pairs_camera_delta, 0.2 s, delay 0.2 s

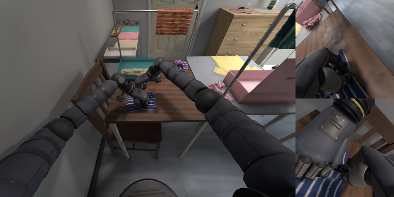R -40 -41 739, -1 67 74, -100 -1 -1, 0, tips 13 43 125, 21 52 126, 2 51 126, -12 46 122, -27 49 109. L -38 51 696, 0 67 74, -100 1 0, 4, tips 17 -44 120, 21 -60 124, 4 -65 124, -13 -64 122, -27 -66 109. Base. Head -4 48. Camera 1346, 0 -67 -74

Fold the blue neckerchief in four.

R: position x=+0 y=+1 z=+2 thumb thumb_x=+8 thumb_y=+42 thumb_z=-25 index index_x=-3 index_y=-25 index_z=-13 middle middle_x=+3 middle_y=-14 middle_z=-7 ring ring_x=+0 ring_y=+0 ring_z=+0 little little_x=+0 little_y=+0 little_z=+0 | L: position x=+0 y=+0 z=+0 grip=+16 thumb thumb_x=-1 thumb_y=+14 thumb_z=+5 index index_x=+0 index_y=-4 index_z=+2 middle middle_x=+0 middle_y=-2 middle_z=+1 ring ring_x=+0 ring_y=+0 ring_z=+0 little little_x=+0 little_y=+0 little_z=+0
